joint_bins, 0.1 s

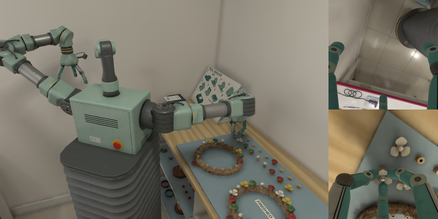R joints 90 57 -108 68 -108 87 -53, 536 -491 872, 0 0 -100, -79 -61 0, 19, tips 0 -18 146, 15 8 146, -15 8 146. L joints 17 123 8 122 -87 115 -97, 264 399 1198, 0 0 -100, 0 -100 0, 142, tips 0 82 147, 71 -41 147, -71 -41 147. Torso joints 371. Base. Camera -695 -488 1657, 83 30 -48, 34 -94 -1

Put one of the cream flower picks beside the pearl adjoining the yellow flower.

133 131 127 136 125 133 131 8 128 128 128 128 128 128 128 128 128 128 128 128 128 128 128 128 255 128 128 128 128 128 128 128 128 128 128 128 128 128
